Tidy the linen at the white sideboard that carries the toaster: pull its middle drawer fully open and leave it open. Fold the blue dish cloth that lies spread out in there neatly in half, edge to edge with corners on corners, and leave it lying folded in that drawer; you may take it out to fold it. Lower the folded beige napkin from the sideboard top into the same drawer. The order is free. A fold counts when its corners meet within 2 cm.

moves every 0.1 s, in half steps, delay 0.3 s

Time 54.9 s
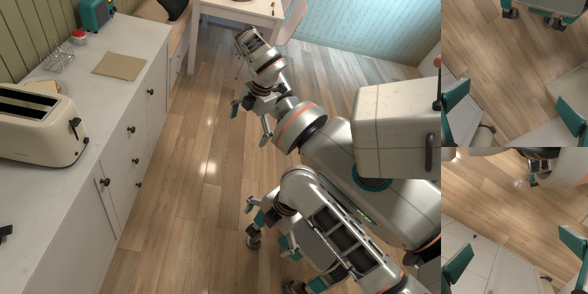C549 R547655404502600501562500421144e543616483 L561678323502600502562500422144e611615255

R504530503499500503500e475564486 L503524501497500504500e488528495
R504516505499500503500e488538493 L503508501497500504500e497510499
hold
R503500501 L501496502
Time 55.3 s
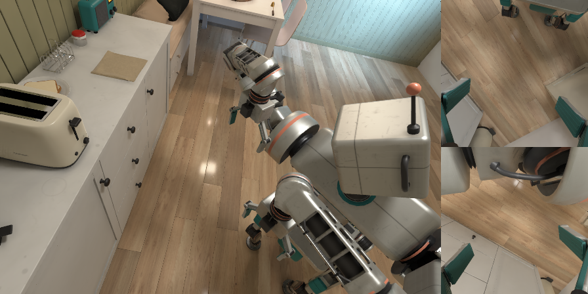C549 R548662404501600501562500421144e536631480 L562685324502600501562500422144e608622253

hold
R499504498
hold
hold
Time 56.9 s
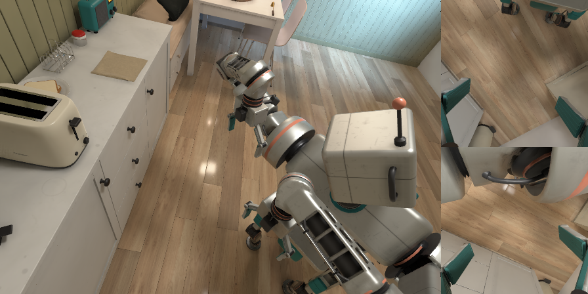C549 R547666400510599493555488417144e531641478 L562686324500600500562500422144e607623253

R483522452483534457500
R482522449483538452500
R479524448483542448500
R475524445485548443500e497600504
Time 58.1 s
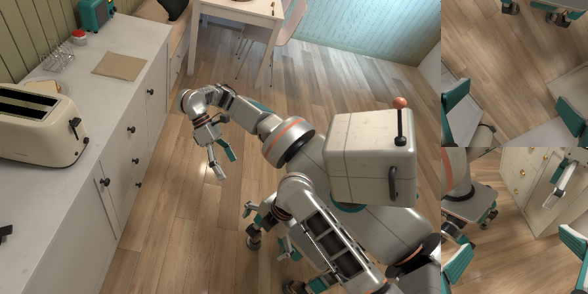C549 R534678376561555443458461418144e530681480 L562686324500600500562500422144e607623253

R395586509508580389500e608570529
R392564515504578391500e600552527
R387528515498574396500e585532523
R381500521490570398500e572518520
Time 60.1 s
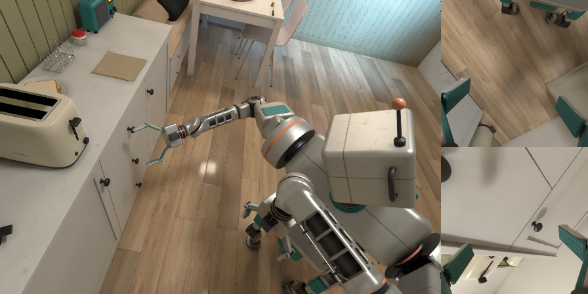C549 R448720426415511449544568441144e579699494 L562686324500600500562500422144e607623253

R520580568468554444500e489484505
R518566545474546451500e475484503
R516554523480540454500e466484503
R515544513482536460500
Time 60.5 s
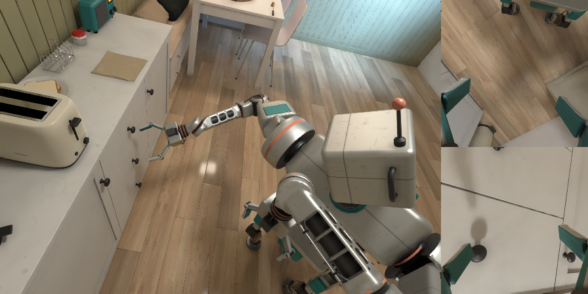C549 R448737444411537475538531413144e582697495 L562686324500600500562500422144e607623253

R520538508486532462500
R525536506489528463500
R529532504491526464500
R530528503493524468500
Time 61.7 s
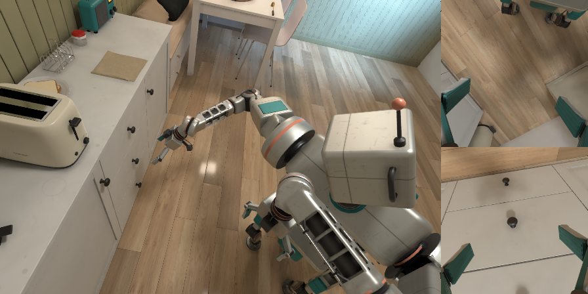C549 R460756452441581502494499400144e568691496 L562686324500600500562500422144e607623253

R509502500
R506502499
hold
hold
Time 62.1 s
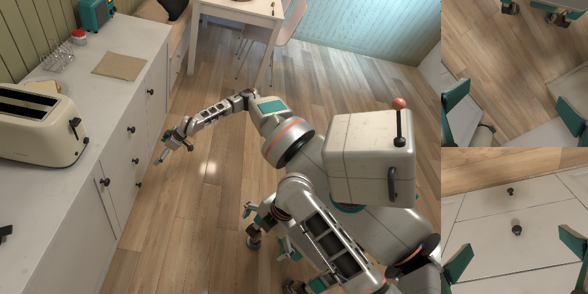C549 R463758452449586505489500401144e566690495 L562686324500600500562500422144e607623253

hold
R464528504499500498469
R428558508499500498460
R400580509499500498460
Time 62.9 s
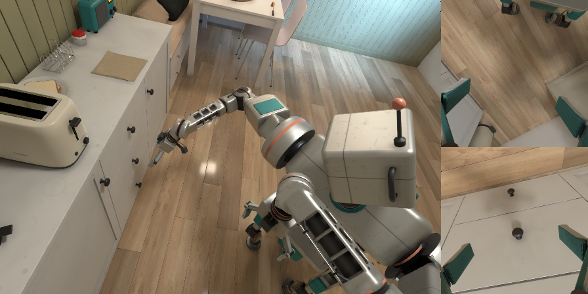C549 R455766452451587506488500401144e556689493 L562686324500600500562500422144e607623253

R450546507501500502460e396414442
R467534510501500502468e391390427
R472528511e391392409
R482524509e416424421
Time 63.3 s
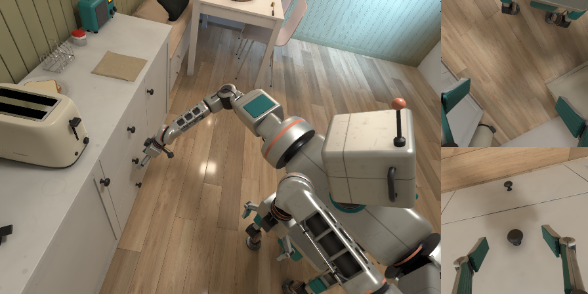C549 R440779454451587506487500401092e537682485 L562686324500600500562500422144e607623253

R491516500
hold
R499502498499500498460
R500502500499500498460
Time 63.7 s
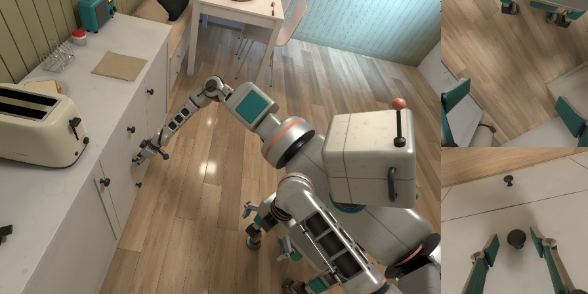C549 R435784455450587507487500401060e520665472 L562686324500600500562500422144e607623253

R500500500500500500460
R501500502500500500490
R501500502500500500490
R501500502500500500490
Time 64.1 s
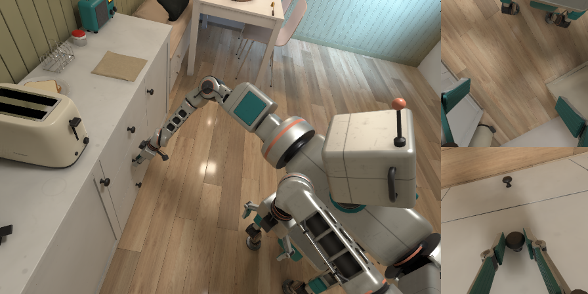C549 R434785455451587506487500401033e517663469 L562686324500600500562500422144e607623253

hold
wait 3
R516500501
R531500500e529514537
R547500497e532504538
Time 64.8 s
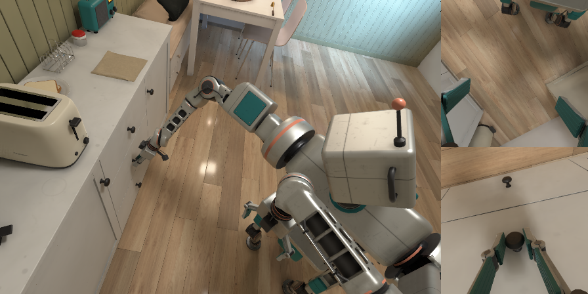C549 R434785455451587506487500401033e517663469 L562686324500600500562500422144e607623253

R564500493
R578500491e504458503 Le501498502
R585500492e496446493 Le501500502
R602500490
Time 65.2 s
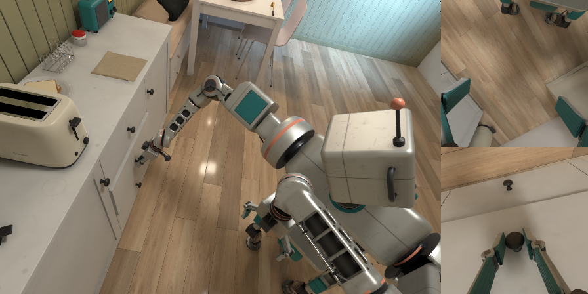C549 R439785454451587506487500401033e521665473 L562686324500600500562500422144e607623253

R621500487
R635500485
R640500485
R640500485
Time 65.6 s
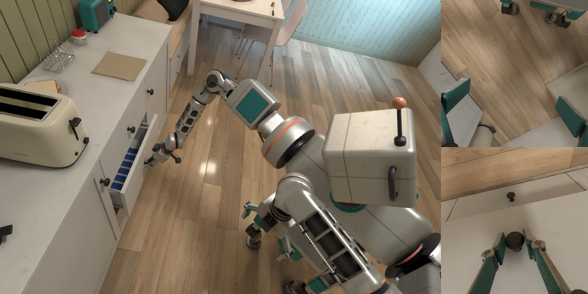C549 R453785453450586506487500401033e522658474 L562686324500600500562500422144e607623253

R639500483
R641500482
R641500482
R641502482
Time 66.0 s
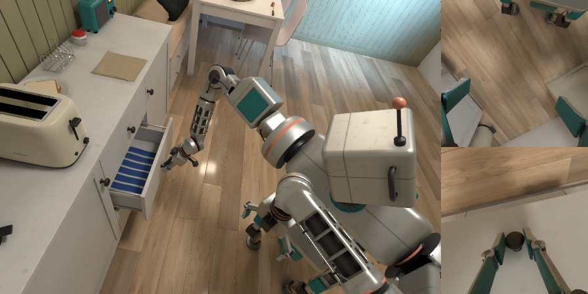C549 R475785450450586506487499401033e524652475 L562686324500600500562500422144e607623253

R641502482
R628502484
R611502486
R585502487
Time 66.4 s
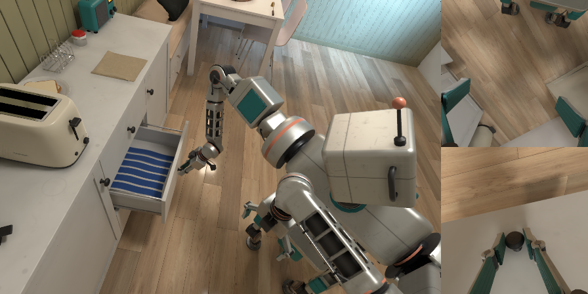C549 R498785447450586506487499401033e525651476 L562686324500600500562500422144e607623253

R568502489
R547502492
hold
hold
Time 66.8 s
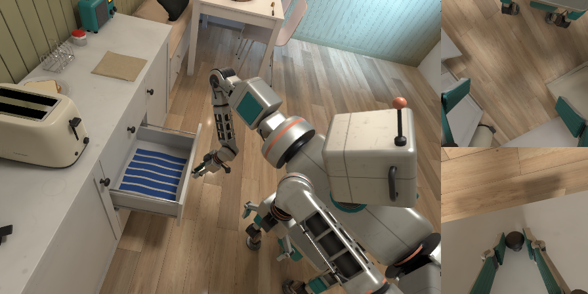C549 R516785445450586506487499401033e526656478 L562686324500600500562500422144e607623253

hold
R515502495500500496522
hold
hold
R504498498500500500500
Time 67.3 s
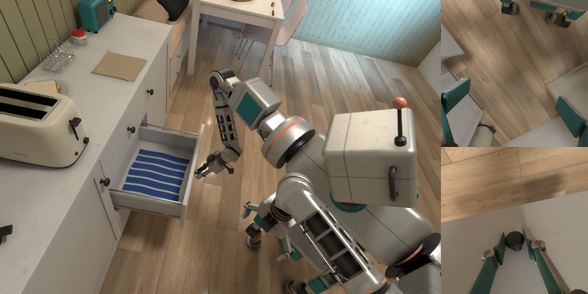C549 R518785445450586506487500401033e527658479 L562686324500600500562500422144e607623253

hold
R500486500499500489500
R503470501498500472500
R504452500496500460500
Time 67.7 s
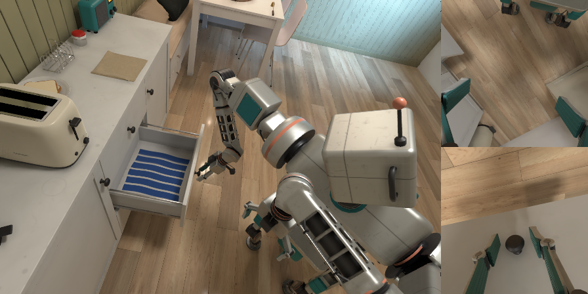C549 R520785444451587506487500401056e527658479 L562686324500600500562500422144e607623253

R507444501494500452500e493354445
R506426504492500453500e504342431
R502402508492500457500
R498378514493500463500
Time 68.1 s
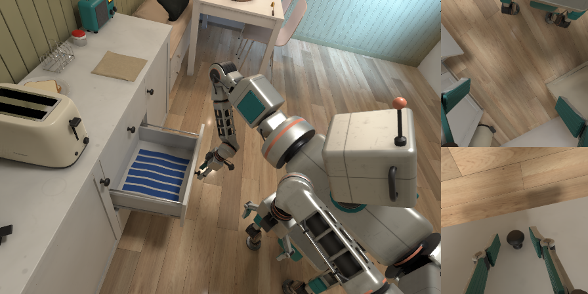C549 R521781445464593505487501401056e525647475 L562686324500600500562500422144e607623253

R496366520494500465500
R483376520495500471500
R464396513497500479500
R450416507497500486500e514432402
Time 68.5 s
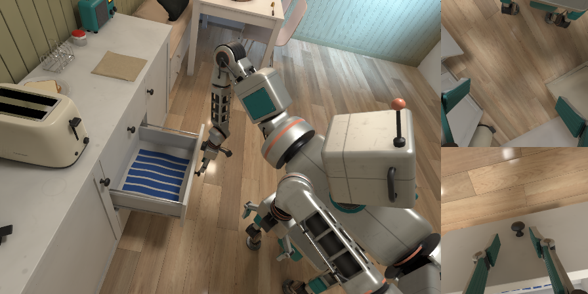C549 R521764447487599502487500401056e527620462 L562686324500600500562500422144e607623253

R428438499499500494500e510460435
R402458490501500502500e501482462
R379482477503500510500
R367502465503500519500
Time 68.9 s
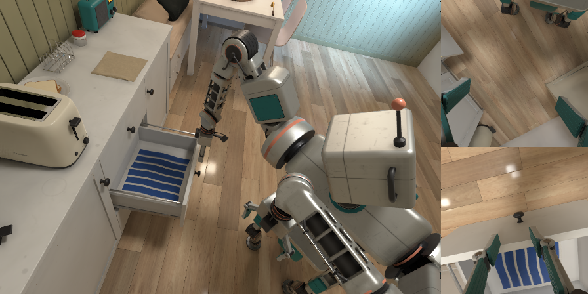C549 R516747449498600500487500401056e530600441 L562686324500600500562500422144e607623253

R364518455503500523500e450530462
R365526453502500526500e446538462
R365536453503500525500
R368546453503500525495
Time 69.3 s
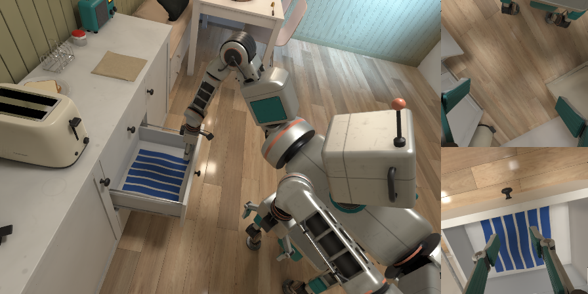C549 R496744445493600501487500401056e528599434 L562686324500600500562500422144e607623253

R375558454503500525500
R382570455502500526490
R388582459501500524500e441592511
R394592461501500524495e443604519
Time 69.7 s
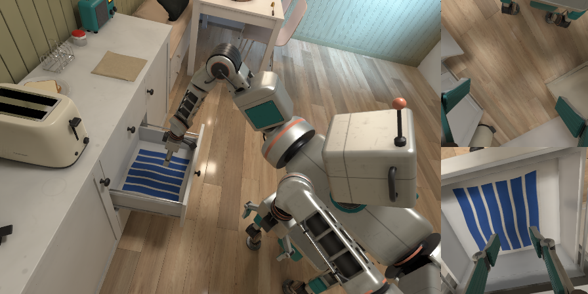C549 R474751437480598503487501401052e518607427 L562686324500600500562500422144e607623253

R399598463503500523500e446616526
R403600465503500523495e452620526
R405600466504500522500e459624520 Le498502501
R404600467503500521500e463630511
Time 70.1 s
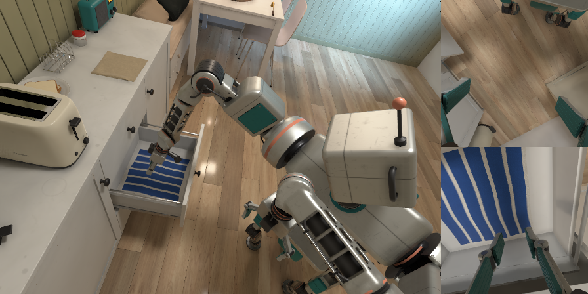C549 R455764429468595504487500401041e508621425 L562686324500600500562500422144e607623253

R423578475502500517500e475604508
R454548489e487566511
R480518496499500507500e497528513
hold
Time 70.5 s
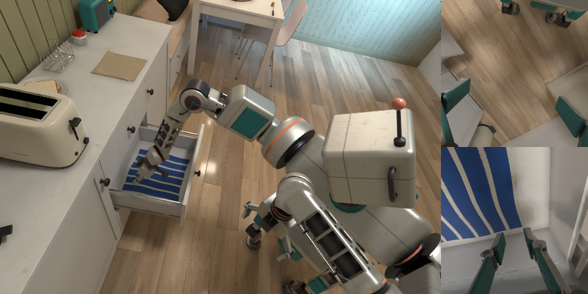C549 R439781423458590506487500401036e500642426 L562686324500600500562500422144e607623253

R501502502
R501502502
R496508500
R475532499
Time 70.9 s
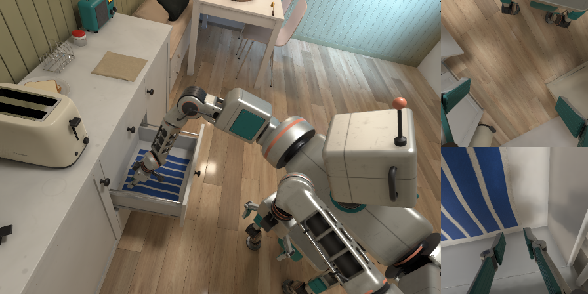C549 R435785422454589506487500401036e498650426 L562686324500600500562500422144e607623253

R453562501
R442580500
R444582499
R461568497
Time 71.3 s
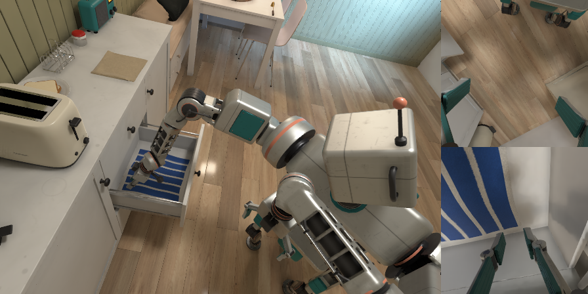C549 R433788422454589506487500401036e498651426 L562686324500600500562500422144e607623253

R479552499
R493530499
hold
hold
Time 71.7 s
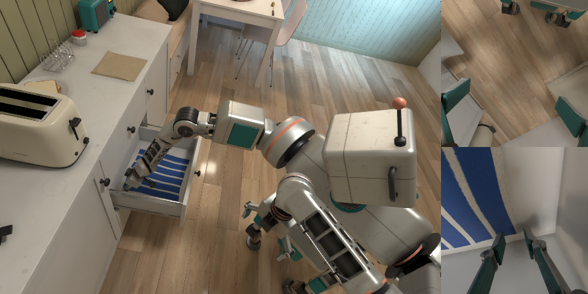C549 R425801422455589506487500401036e496667418 L562686324500600500562500422144e607623253

hold
R501506506500500500488
R502506513500500500476
R502506517
R503506519500500500468
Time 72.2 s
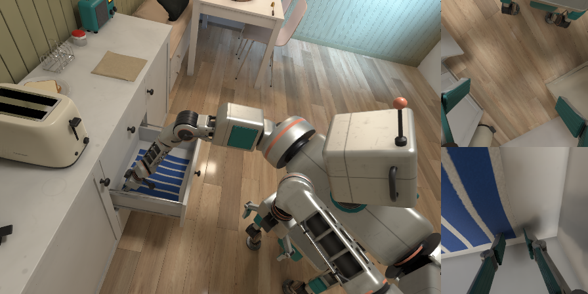C549 R424802422454589506487500401036e496671417 L562686324500600500562500422144e607623253

R502506517
R502506517
R501504515
hold
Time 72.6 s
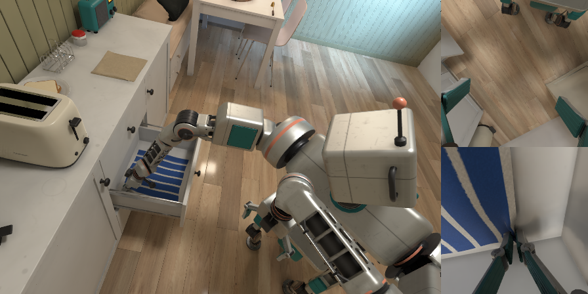C549 R424803424454588506487500401005e496671419 L562686324500600500562500422144e607623253

R501502506
R502496504
R502472513
R503444523500502500500
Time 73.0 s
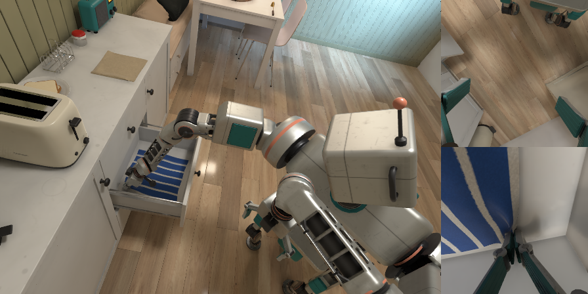C549 R425803426454588506487500401002e496672421 L562686324500600500562500422144e607623253

R504422536
R508420547500504500500
R509428564500506500500
R512434583501510502500
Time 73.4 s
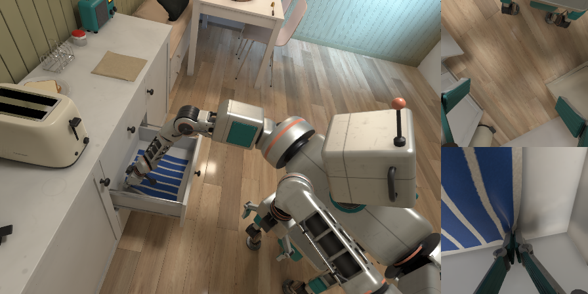C549 R425800427453588506487500401002e496668423 L562686324500600500562500422144e607623253

R512442597501512502500
R514454607501512502500
R514472611501512502500
R516490615502512504500
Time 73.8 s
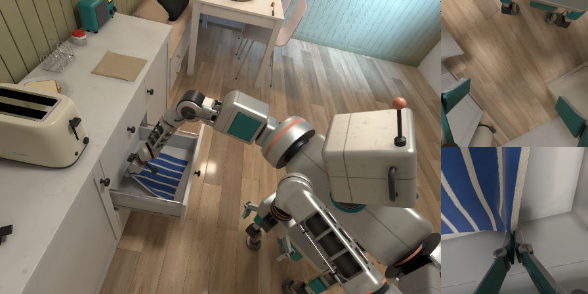C549 R426787437453588507484500401002e498655431 L562686324500600500562500422144e607623253

R516510615502512504500
R515526613502512504500
R514536609502510504500
R513542603502510504500
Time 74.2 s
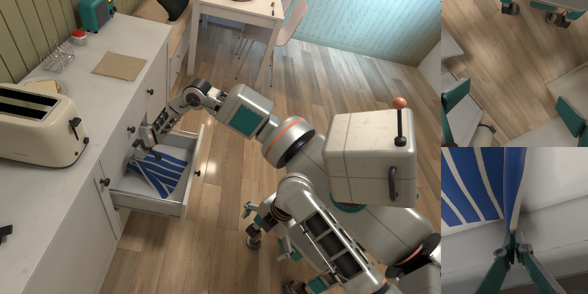C549 R428781455453587511477500403002e502651443 L562686324500600500562500422144e607623253

R512544597500510504500
R512544588501510502500
R508532563
R503516534501504502500
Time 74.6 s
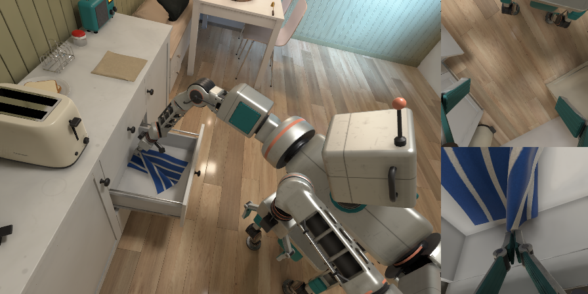C549 R431786473452587515471500404002e506658453 L562686324500600500562500422144e607623253

hold
hold
R500500500
hold
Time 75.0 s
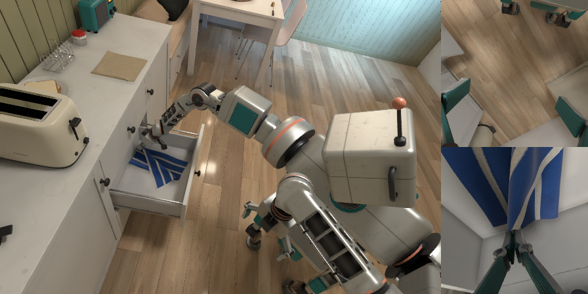C549 R432791485452586517467500406002e509666458 L562686324500600500562500422144e607623253

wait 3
R502508513
R501518524
R498532528
R494540521
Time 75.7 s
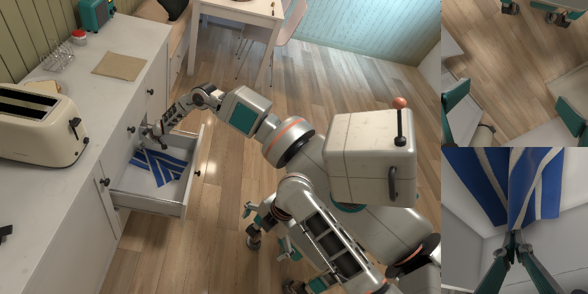C549 R432792485452586517467500406002e509666459 L562686324500600500562500422144e607623253

R492546515
R493546512500500500522
R495534509
hold
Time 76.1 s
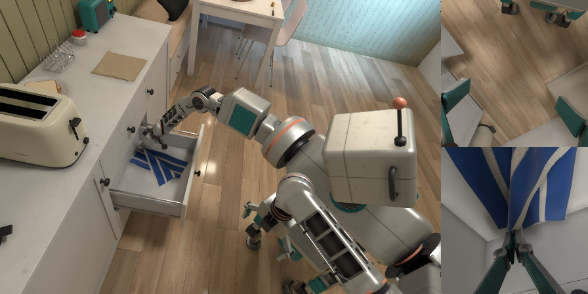C549 R432796489452586517467500406002e510671459 L562686324500600500562500422144e607623253

hold
R500496500
R500474500
R503448501
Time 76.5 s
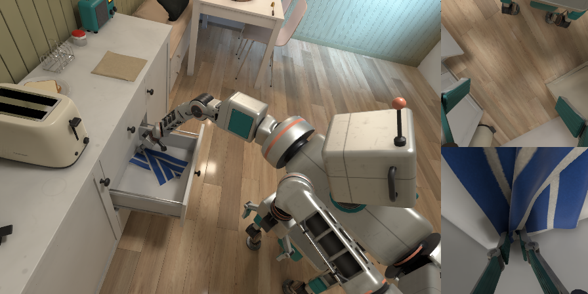C549 R431802491452586517467500406024e510679457 L562686324500600500562500422144e607623253

R510434497
R519434493500500500503
R524440486
R530442483500500500505
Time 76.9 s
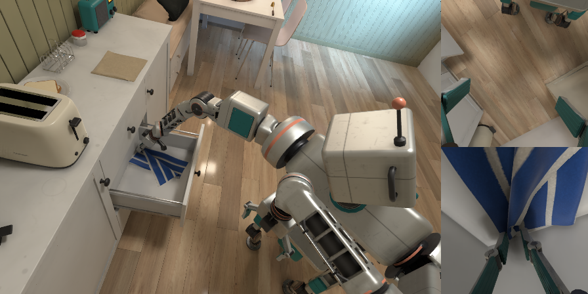C549 R431798490452586517467500406024e510675458 L562686324500600500562500422144e607623253

R533440477e513420514 Le500502500
R536438473e514418506 Le500502500
R537436466499502498500e511414495
R546436453495506489500
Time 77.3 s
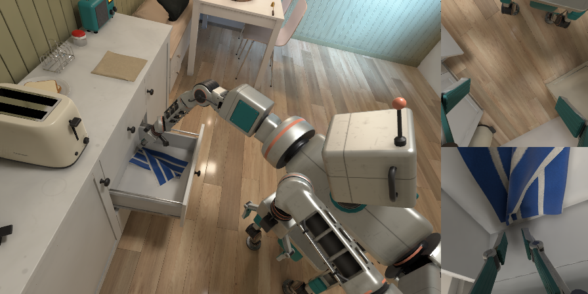C549 R435788489451586517467500405030e512662462 L562686324500600500562500422144e607623253

R553438436491510482503
R561446416487516473500
R564456404484518468500
R566464394482520464500
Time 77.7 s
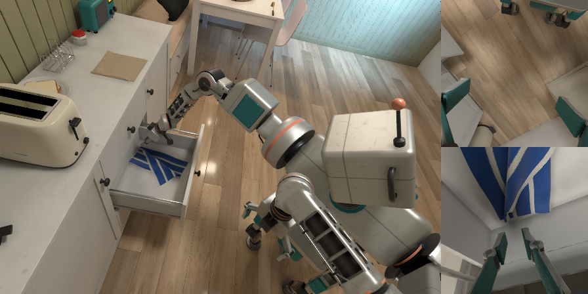C549 R441778483453586516467500406030e514648462 L562686324500600500562500422144e607623253

R568470389481520462500
R566472385481520462500e468464340
R568472384481520462503
R568474384481520462500e489480374
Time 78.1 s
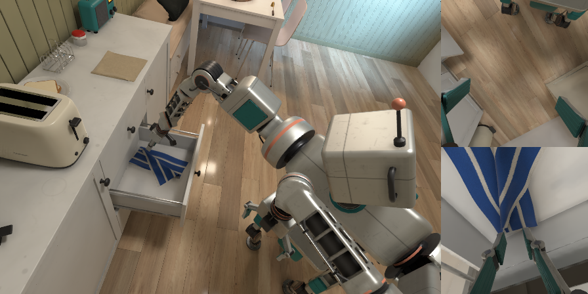C549 R452769469468594513458498409033e508633444 L562686324500600500562500422144e607623253

R564474390482518464500e499480416
R548482421487514473500e503486456
hold
R511500481
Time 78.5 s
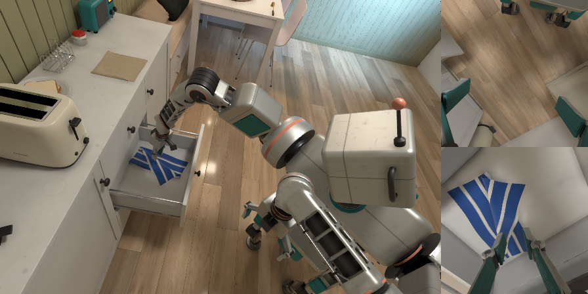C549 R462764451488599505447498415033e504627420 L562686324500600500562500422144e607623253

hold
hold
hold
hold
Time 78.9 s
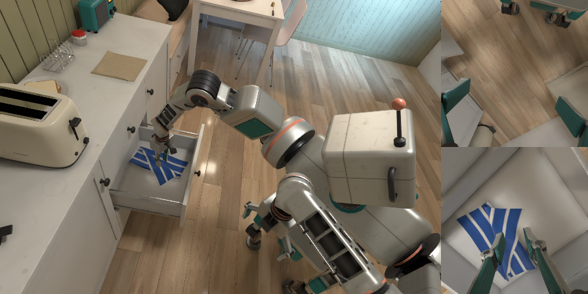C549 R468762441500600500442500419036e505625414 L562686324500600500562500422144e607624253

hold
hold
R496538493
R495576489501502502500
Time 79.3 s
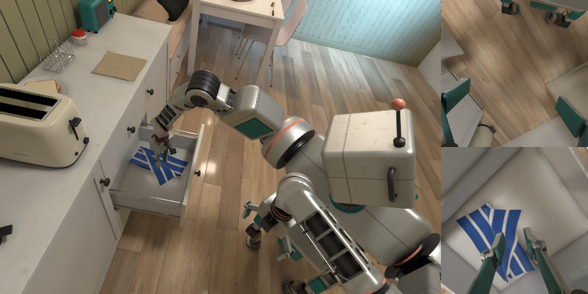C549 R468762441500600500442500419036e505625414 L562686324500600500562500422144e607623253

R493608486501504502500
R491616487501506502500
R490616485502506504500
R491616487
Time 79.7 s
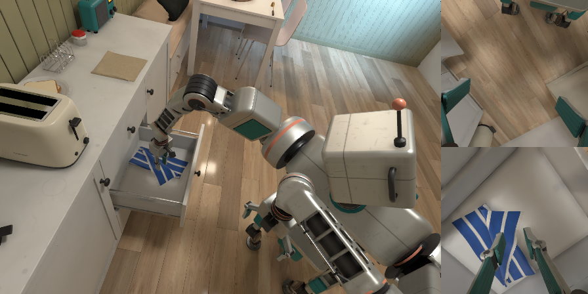C549 R468769440500600500442500419036e503629415 L562686324500600500562500422144e607623253

R493614486502504504500
R494606487502504504500
R496584491
R497562495
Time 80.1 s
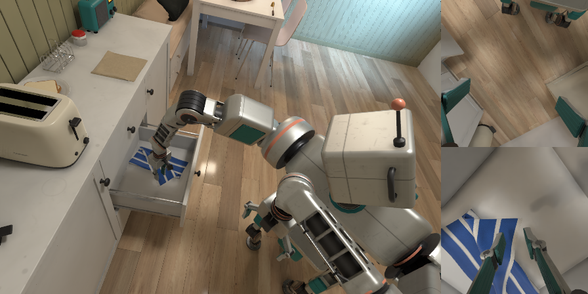C549 R466789437499600501439501420036e497645415 L562686324500600500562500422144e607623253

R499534498
R499516498
hold
hold
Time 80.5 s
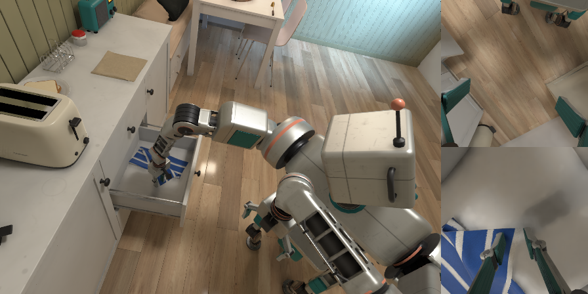C549 R466803436499600502438501421036e495659414 L562686324500600500562500422144e607623253

hold
hold
R503504505498500501488
R507506510498500501476
R512506514
